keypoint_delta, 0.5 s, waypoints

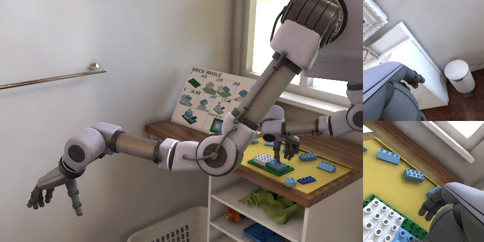R 402 711 1574, -1 100 0, 77 0 64, 41, tips 14 19 123, 23 75 125, 5 75 125, -11 40 66, -27 37 59. L -311 605 1020, 0 100 0, 89 0 -46, 96, tips 15 12 123, 26 -105 124, 5 -106 125, -16 -106 122, -40 -102 103. Base. Camera 758, 0 34 94, 100 -1 0

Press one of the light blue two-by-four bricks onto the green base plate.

R503517494505501502498500497t501500502i500500500m500500500r500500500l500500500 L500500499500500499500500499 B500500500
